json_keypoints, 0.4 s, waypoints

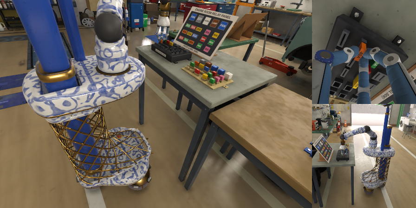R 520 290 926, -1 0 -100, 100 2 -1, 3, tips 0 -17 145, 5 2 146, -5 2 146. Base. Camera -129 -655 1254, 44 64 -63, 85 -52 7
{"arm": {"points": [521.1, 290.1, 1046.2, 508.4, 290.3, 926.3, 530.9, 290.6, 926.1], "thumb": [0.0, -17.2, 145.1], "index": [4.9, 2.1, 145.7], "middle": [-4.8, 2.1, 146.2]}, "base": [0.0, 0.0, 0.000]}

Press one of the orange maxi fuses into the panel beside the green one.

{"arm": {"points": [521.6, 290.2, 1047.5, 510.3, 290.4, 927.6, 530.3, 290.7, 927.3], "thumb": [0.0, -12.9, 143.8], "index": [-3.2, -1.4, 141.6], "middle": [4.8, -2.6, 141.0]}, "base": [0.1, 0.0, 0.000]}
